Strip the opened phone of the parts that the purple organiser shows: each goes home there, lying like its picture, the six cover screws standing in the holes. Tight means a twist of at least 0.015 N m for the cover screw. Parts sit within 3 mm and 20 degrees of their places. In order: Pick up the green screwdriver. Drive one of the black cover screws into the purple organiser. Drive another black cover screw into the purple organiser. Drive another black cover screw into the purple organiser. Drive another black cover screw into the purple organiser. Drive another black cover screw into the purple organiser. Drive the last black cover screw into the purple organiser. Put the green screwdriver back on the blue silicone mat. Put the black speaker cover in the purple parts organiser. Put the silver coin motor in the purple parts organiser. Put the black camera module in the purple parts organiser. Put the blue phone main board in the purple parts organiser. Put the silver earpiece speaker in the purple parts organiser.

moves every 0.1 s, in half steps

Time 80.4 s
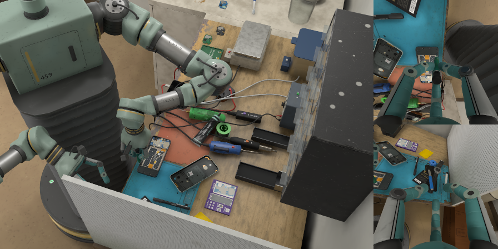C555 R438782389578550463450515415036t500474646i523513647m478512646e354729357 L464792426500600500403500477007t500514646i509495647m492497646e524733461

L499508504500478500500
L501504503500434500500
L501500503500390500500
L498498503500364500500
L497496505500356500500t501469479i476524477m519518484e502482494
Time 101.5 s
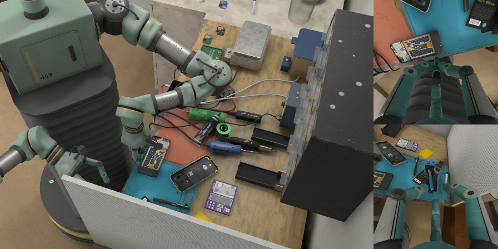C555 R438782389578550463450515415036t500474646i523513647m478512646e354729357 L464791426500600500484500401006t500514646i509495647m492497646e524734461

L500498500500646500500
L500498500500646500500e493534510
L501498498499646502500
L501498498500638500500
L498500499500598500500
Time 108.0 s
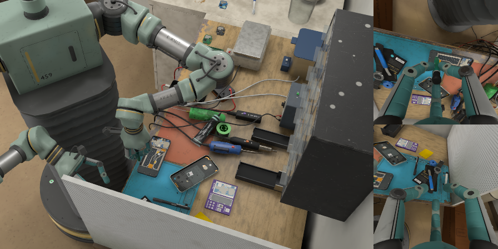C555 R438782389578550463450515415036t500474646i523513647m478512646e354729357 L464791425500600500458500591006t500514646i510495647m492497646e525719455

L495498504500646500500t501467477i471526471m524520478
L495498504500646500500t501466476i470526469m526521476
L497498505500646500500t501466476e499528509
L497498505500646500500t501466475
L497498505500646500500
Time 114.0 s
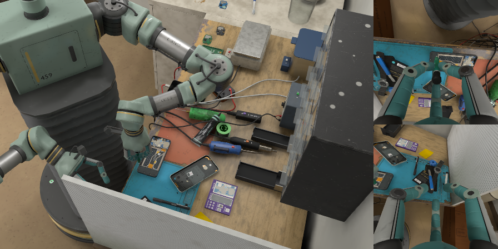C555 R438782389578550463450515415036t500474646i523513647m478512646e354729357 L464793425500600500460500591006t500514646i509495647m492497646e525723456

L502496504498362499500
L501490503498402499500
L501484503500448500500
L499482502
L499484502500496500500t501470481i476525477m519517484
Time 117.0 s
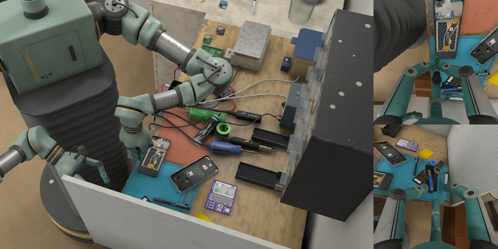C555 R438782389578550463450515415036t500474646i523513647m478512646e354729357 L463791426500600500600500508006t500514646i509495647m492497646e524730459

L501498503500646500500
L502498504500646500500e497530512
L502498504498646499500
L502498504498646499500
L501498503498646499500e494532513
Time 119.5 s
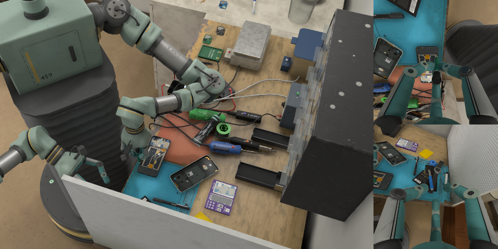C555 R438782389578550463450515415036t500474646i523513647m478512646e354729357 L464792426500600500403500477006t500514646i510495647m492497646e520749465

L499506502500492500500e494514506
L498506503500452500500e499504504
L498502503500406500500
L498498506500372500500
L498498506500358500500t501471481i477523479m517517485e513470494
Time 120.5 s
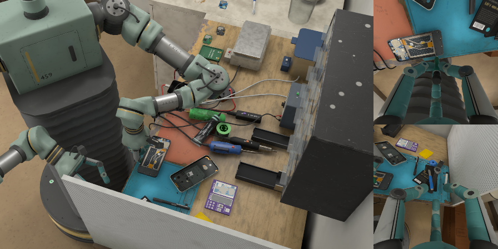C555 R438782389578550463450515415036t500474646i523513647m478512646e354729357 L463793427500600500514500401006t500514646i509495647m492497646e523741463

L494498501500354500500e505474489
L496498499500354500500
L496498499500354500500
L497496498500354500500e503476488
L497496498500354500500
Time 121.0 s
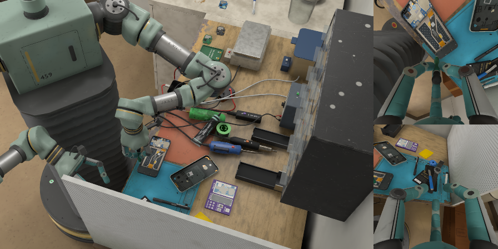C555 R438782389578550463450515415036t500474646i523513647m478512646e354729357 L463793427500600500594500465006t500514646i509495647m492497646e524735461

L497498498500354500500
L497498498500354500500e502478489
L498498499500354500500
L499496497500354500500
L501496498500354500500e502480494
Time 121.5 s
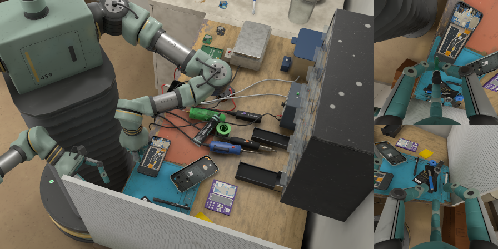C555 R438782389578550463450515415036t500474646i523513647m478512646e354729357 L463793426500600500582500557006t500514646i509495647m492497646e524730458

L501496498500354500500
L503498499500354500500
L503498499500354500500e502482497
L503498499500354500500
L503498502500354500500
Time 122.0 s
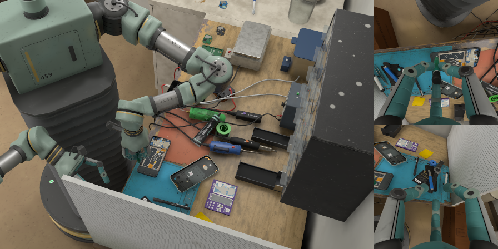C555 R438782389578550463450515415036t500474646i523513647m478512646e354729357 L463793425500600500480500598006t500514646i509495647m492497646e525726457

L503498502500354500500
L502496504500362500500e503486499
L501490503500402500500
L501484503500448500500
L499482502
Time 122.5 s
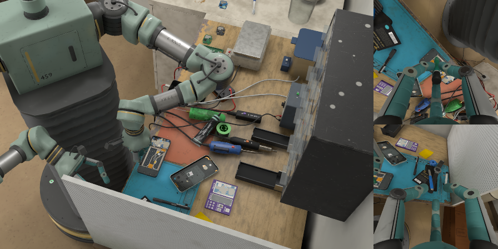C555 R438782389578550463450515415036t500474646i523513647m478512646e354729357 L464793425500600500413500549006t500514646i509495647m492497646e525722457

L499484502t501470480i476524476m519517483
L499484502t501473484i479522481m515515488
L499484502t501473483m515516487
Lt501473483
Lt501471481
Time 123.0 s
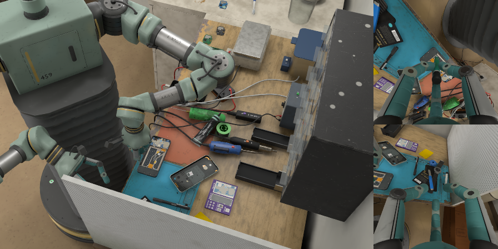C555 R438782389578550463450515415036t500474646i523513647m478512646e354729357 L464790425500600500412500548007t500515646i510495647m492497646e525719457

hold
hold
Lt501472482
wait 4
L497504501500546500500
L494510501500594500500
L494510501500634500500
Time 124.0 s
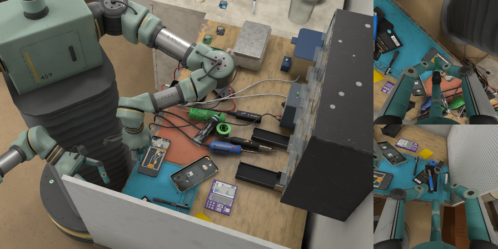C555 R438782389578550463450515415036t500474646i523513647m478512646e354729357 L464790425500600500424500566007t500514646i510495647m492497646e525720456

L494504501500644500500t501469479i476524476m519517483e497534505
L496500502498646499500t501467476i472525472m522519479
L495498504500646500500t501465475i469526468m526520476
L495498504500646500500t501466475
L495498504500646500500t501466475m525520476e495524504
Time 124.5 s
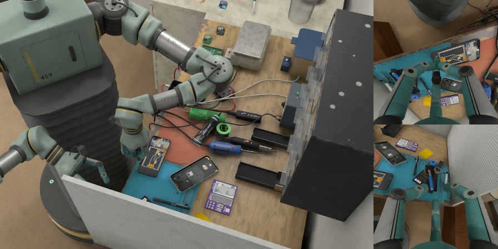C555 R438782389578550463450515415036t500474646i523513647m478512646e354729357 L463791426500600500520500598006t500514646i510495647m492497646e525726457

L497498505500646500500t501466475
L497498505500646500500e498530511
L498496506500646500500
L498496506500646500500
L498498506500646500500t501466476e498528511
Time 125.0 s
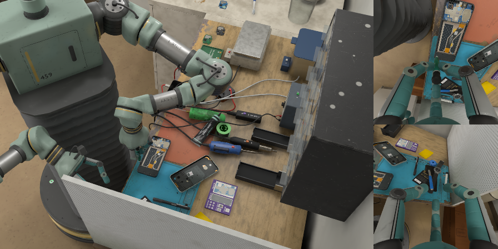C555 R438782389578550463450515415036t500474646i523513647m478512646e354729357 L463791426500600500596500529006t500514646i510495647m492497646e524731459

L498498506500646500500
L501498506500646500500e496536514
L502496504498646499500
L502498504500646500500
L503498502500646500500e494530513
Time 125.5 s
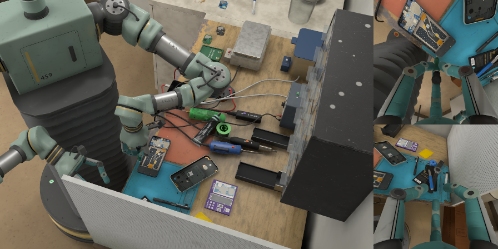C555 R438782389578550463450515415036t500474646i523513647m478512646e354729357 L463791427500600500572500430006t500514646i510495647m492497646e523737461

L503498502500646500500
L504498501500646500500e490538515
L503498499500646500500
L501498498500646500500
L501498498500646500500e487536508
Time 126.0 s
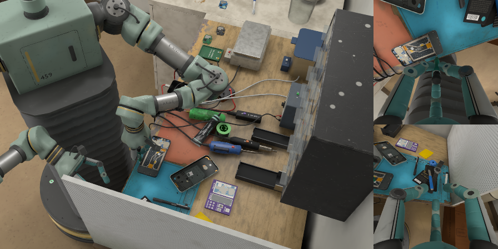C555 R438782389578550463450515415036t500474646i523513647m478512646e354729357 L464791427500600500474500404006t500514646i510495647m492497646e521744464

L500498500500646500500
L500498500500644500500
L499498497500638500500e481540507
L499500497499598502500
L498502499
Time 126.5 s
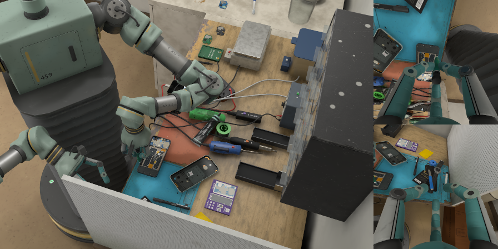C555 R438782389578550463450515415036t500474646i523513647m478512646e354729357 L464791426500600501404500471006t500514646i510495647m492497646e518752466

L499502502498516499500
Lt501470481i475524476m518517484
Lt501474484i479522481m514516488
Lt501473484
Lt501473483i479522480
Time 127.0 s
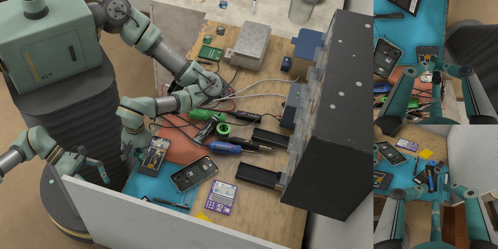C555 R438782389578550463450515415036t500474646i523513647m478512646e354729357 L464792426500600500403500477007t500515646i510495647m492497646e518753466

Lt501471481
Lt501470480
Lt501471481
Lt501472482
L499498502
L499502502t501471481
L499506502500492500500
L498506503500452500500
L497502505500406500500t501472482
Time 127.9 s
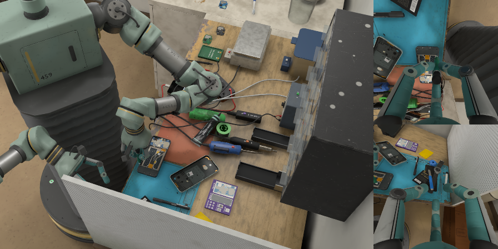C555 R438782389578550463450515415036t500474646i523513647m478512646e354729357 L464793426500600500403500475007t500514646i510495647m492497646e518753466

L497498505500372500500t501472482e515472495
L497496505500358500500t501470480i477523478m517516485
L497498505500356500500t501467477i474524474m521518482
L497498505500354500500t501466475i471525470m524520478e514470493
L495498504500354500500t501466475i469526468m525520476
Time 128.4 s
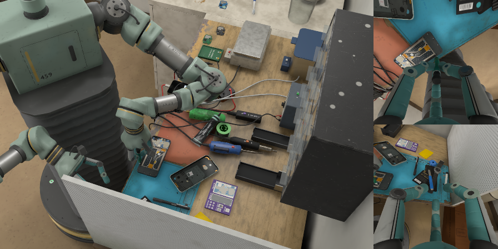C555 R438782389578550463450515415036t500474646i523513647m478512646e354729357 L464793427500600500462500408006t500514646i510495647m492497646e521746465

L495496504500354500500t501466475
L494496501500354500500t501466475e509472489
L496496499498354499500t501466476
L496498499500354500500
L496498499500354500500e505474489
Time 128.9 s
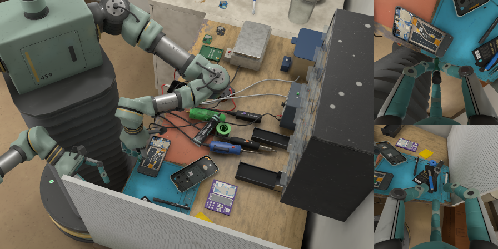C555 R438782389578550463450515415036t500474646i523513647m478512646e354729357 L463793427500600500570500429006t500514646i509495647m492497646e523740462

L496498499500354500500
L497498498500354500500
L497498498500354500500e502478489
L498496496500354500500
L498496496500354500500
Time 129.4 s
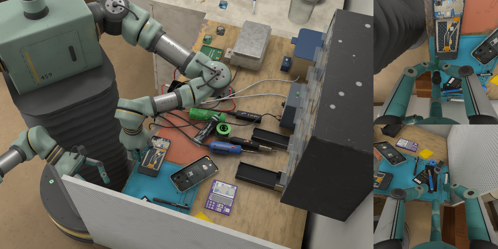C555 R438782389578550463450515415036t500474646i523513647m478512646e354729357 L463793426500600500596500528006t500514646i509495647m492497646e524734460

L499496497500354500500e504474491
L500498500500354500500
L501498498500354500500e503482495
L503498499500354500500
L503496499500354500500
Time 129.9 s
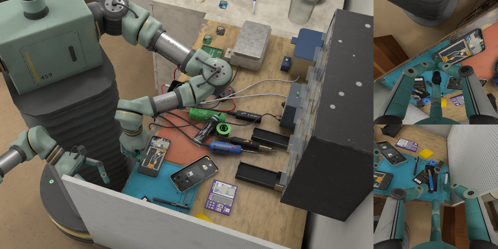C555 R438782389578550463450515415036t500474646i523513647m478512646e354729357 L463793425500600500532500595006t500514646i509495647m492497646e524729458

L503498502500354500500e504480498
L504496501500354500500
L503498502500354500500e503484499
L503496502500362500500
L501492503500402500500
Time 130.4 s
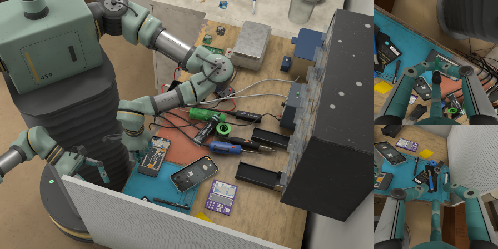C555 R438782389578550463450515415036t500474646i523513647m478512646e354729357 L464793425500600500426500567006t500514646i509495647m492497646e525724457

L499486502500448500500
L499482502
L498484503t501470481i476525476m519517484
L499484502t501473484i479522481m514515488
L499484502t501473484
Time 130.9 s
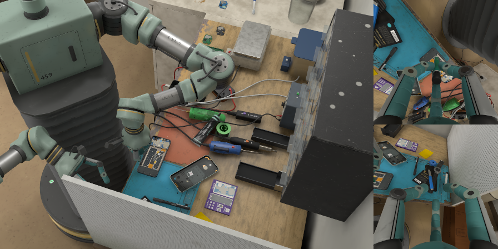C555 R438782389578550463450515415036t500474646i523513647m478512646e354729357 L464791425500600500412500548006t500514646i510495647m492497646e525721457

Lt501473483i479522480
Lt501470480
hold
Lt501471481
Lt501472482m515515487
hold
Lt501471481
hold
Lt501471481
Lt501472481
L499498502498504499500t501472481
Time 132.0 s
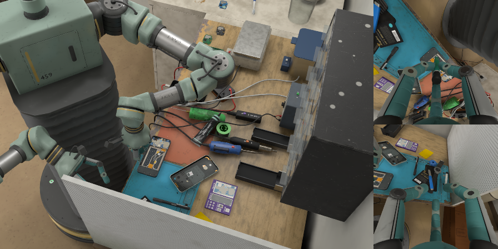C555 R438782389578550463450515415036t500474646i523513647m478512646e354729357 L464789425500600500413500548007t500514646i510495647m492497646e525720457

L496502502498542499500t501472482e497516501
L494508501500588500500
L493508503500628500500e496538507
L494504501500642500500t501471481i477523478m517516486e496536507
L496500502500646500500t501469478i474524474m521518482
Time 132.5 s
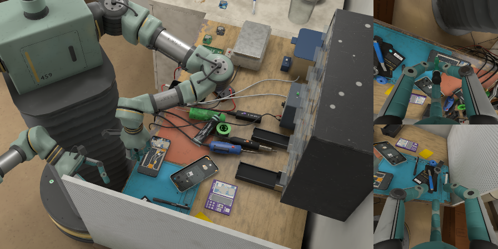C555 R438782389578550463450515415036t500474646i523513647m478512646e354729357 L463791425500600500456500590007t500514646i510495647m492497646e525725457

L496498502500646500500t501467476i471525470m524519478
L496498502500646500500t501466476i469526468m526520476
L495498504500646500500t501466475e496528507
L497498505500646500500t501466476m525520477
L497498505500646500500
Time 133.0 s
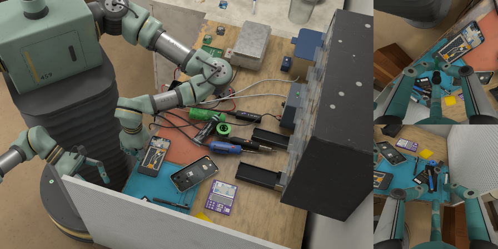C555 R438782389578550463450515415036t500474646i523513647m478512646e354729357 L463791426500600500557500582006t500514646i509495647m492497646e524730459

L498498506498646499500e496528509
L498498506500646500500
L498498506500646500500e495534511
L499496504500646500500
L501498506500646500500
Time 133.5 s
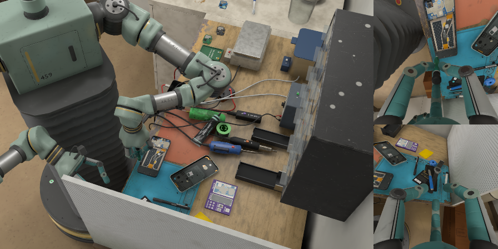C555 R438782389578550463450515415036t500474646i523513647m478512646e354729357 L463791426500600500599500489006t500514646i509495647m492497646e523736461

L502498504500646500500e494532513
L503498502498644499500
L503498502500646500500
L502498501498646499500e490536512
L502498501500646500500
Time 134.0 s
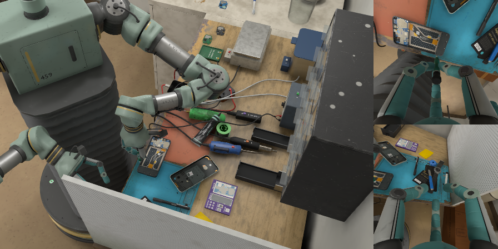C555 R438782389578550463450515415036t500474646i523513647m478512646e354729357 L464791427500600500539500408006t500514646i509495647m492497646e522742463

L502498501500646500500e485542512
L503496499500646500500
L501496498500646500500
L501498498500646500500e481538507
L499498497500646500500
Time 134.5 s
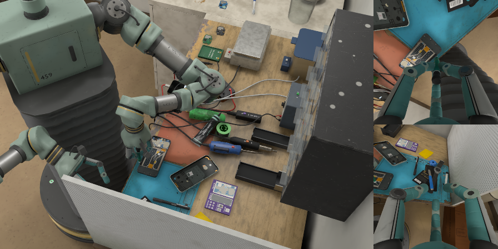C555 R438782389578550463450515415036t500474646i523513647m478512646e354729357 L464791426500600500438500422006t500514646i509495647m492497646e519749465

L498498499500640500500
L498500499498602499500
L499502502498556499500
L499502502
Lt501470480i475525475m520517483
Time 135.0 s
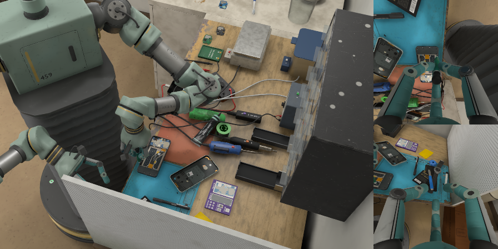C555 R438782389578550463450515415036t500474646i523513647m478512646e354729357 L464792426500600500403500477006t500514646i509495647m492497646e517755466

L499498502500500500500t501474484i479522481m515515488
Lt501474483i479522480
Lt501473483
Lt501471482
Lt501471482
Lt501472482
hold
L502500501
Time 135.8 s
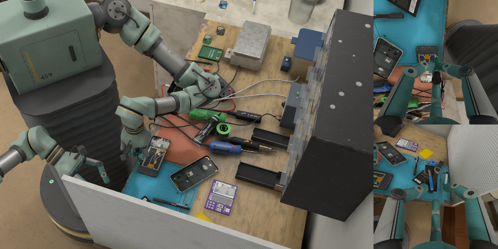C555 R438782389578550463450515415036t500474646i523513647m478512646e354729357 L464792426500600500403500477007t500514646i510495647m492497646e517755466

L502504501
L501508503500494500500
L498506503500458500500
L497502505500410500500
L497498505500374500500e517472496
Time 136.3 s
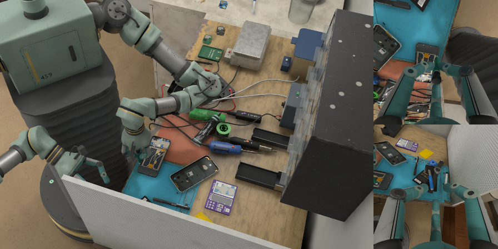C555 R438782389578550463450515415036t500474646i523513647m478512646e354729357 L464793426500600500414500450007t500514646i510495647m492497646e517754467

L497498505500358500500t501470480i477523478m517516485
L497498505500356500500t501468478i474524474m521518482
L497498505500354500500t501466476i471525470m524520478e515468491
L495496504500354500500t501466476i469526468m526520476
L493498503500354500500t501466476
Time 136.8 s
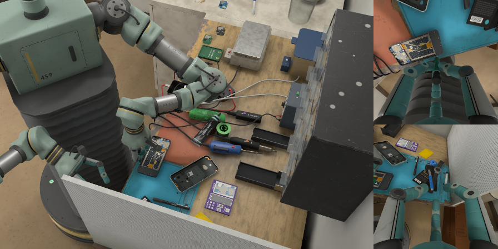C555 R438782389578550463450515415036t500474646i523513647m478512646e354729357 L464793427500600500501500400006t500514646i509495647m492497646e521747465

L494496501498354499500t501466476e509470487
L494498501500354500500
L493496500500354500500
L493498500500354500500e504474486
L494496498500354500500
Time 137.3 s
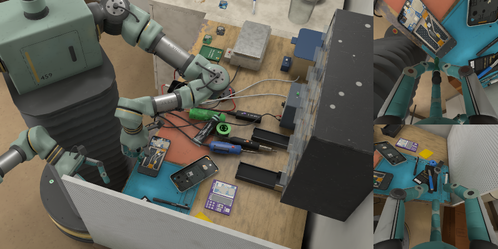C555 R438782389578550463450515415036t500474646i523513647m478512646e354729357 L463793427500600500588500453006t500514646i509495647m492497646e523740462

L497498498500354500500
L498498496500354500500e503474488
L498498496500354500500
L498496496500354500500e504478491
L499496497500354500500
